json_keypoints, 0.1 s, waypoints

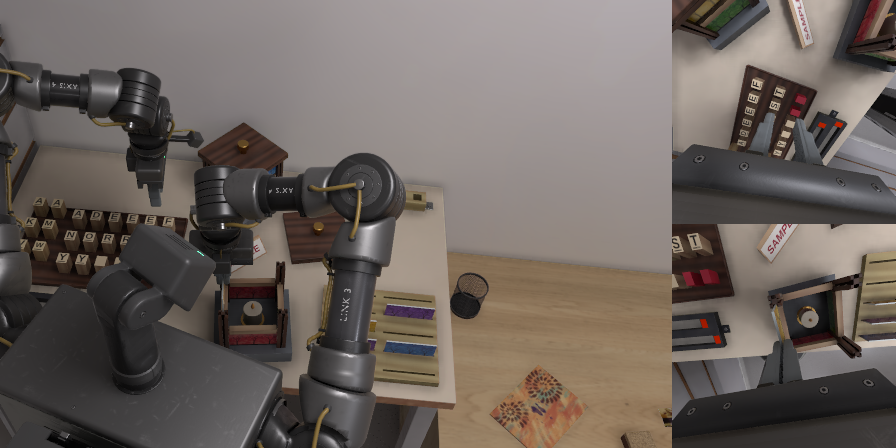R 378 46 177, 5 3 -100, 43 -90 0, 2. L 490 250 201, 0 0 -100, -90 -43 0, 28. Base. Camera -323 -337 1266, 63 16 -76, 35 -93 10
{"right": {"points": [371.1, 43.0, 296.3, 373.0, 55.9, 176.6, 382.4, 36.3, 176.6]}, "left": {"points": [490.5, 249.3, 320.5, 468.6, 239.2, 200.6, 511.6, 260.0, 200.5]}, "base": [0.0, 0.0, 0.000]}

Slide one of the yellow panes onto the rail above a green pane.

{"right": {"points": [371.3, 43.1, 284.5, 373.4, 55.3, 164.7, 382.3, 37.4, 164.7]}, "left": {"points": [490.3, 249.3, 320.9, 468.4, 239.1, 201.0, 511.4, 259.8, 200.8]}}
